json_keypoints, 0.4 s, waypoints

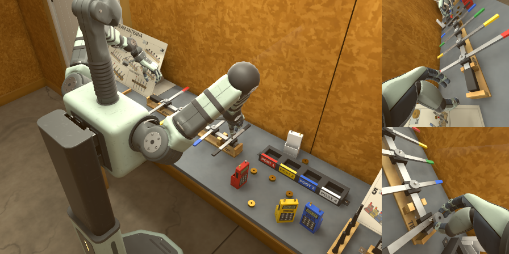R 501 -161 112, 0 0 -100, 94 34 0, 20, tips 13 22 105, 20 54 106, 5 55 105, -8 34 54. L 520 362 130, 0 0 -100, -50 86 0, 35, tips 13 -16 104, 20 -63 105, 6 -64 106, -8 -34 56. Base. Camera -376 -762 1031, 55 53 -65, 68 -73 -2
{"right": {"points": [500.2, -160.7, 231.5, 481.8, -168.1, 111.5, 519.7, -154.3, 111.6], "thumb": [12.8, 21.6, 104.7], "index": [20.1, 54.0, 106.0], "middle": [4.9, 55.0, 105.0], "ring": [-8.1, 33.7, 54.4]}, "left": {"points": [519.8, 362.2, 250.2, 505.7, 386.3, 130.3, 533.5, 338.6, 130.1], "thumb": [12.6, -15.6, 104.3], "index": [19.6, -63.2, 105.1], "middle": [5.6, -63.6, 105.5], "ring": [-8.4, -34.1, 55.7]}, "base": [0.0, 0.0, 0.000]}

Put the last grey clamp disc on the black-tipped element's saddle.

{"right": {"points": [496.5, -157.4, 218.8, 481.9, -165.6, 98.6, 516.6, -152.8, 99.2], "thumb": [12.9, 24.4, 104.3], "index": [19.2, 51.7, 104.5], "middle": [4.9, 55.1, 104.9], "ring": [-8.1, 33.6, 54.0]}, "left": {"points": [520.0, 362.2, 250.0, 505.9, 386.3, 130.1, 533.6, 338.7, 129.9], "thumb": [12.8, -16.2, 104.4], "index": [19.6, -62.9, 105.5], "ring": [-8.3, -34.1, 55.3]}, "base": [0.1, 0.0, 0.000]}
